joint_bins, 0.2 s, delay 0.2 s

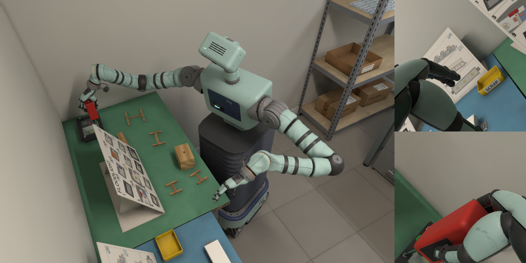R joints 39 65 18 92 90 -123 61, 526 -529 218, 0 -1 -100, 94 -35 0, 36, tips 18 13 105, 18 62 105, 2 62 105. L joints 9 77 1 141 51 -59 67, 463 266 149, 43 -12 -89, -86 23 -45, 81, tips 13 10 103, 18 -89 104, 3 -89 105. Torso joints 186. Base. Camera 985 637 1165, -51 -48 -71, -66 75 -4

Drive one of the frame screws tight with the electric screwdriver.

127 128 132 127 132 129 120 66 126 128 129 128 128 128 128 128 128 127 128 129 128 128 128 128 255 128 128 128 128 128 128 128 128 128 128 128 128 128
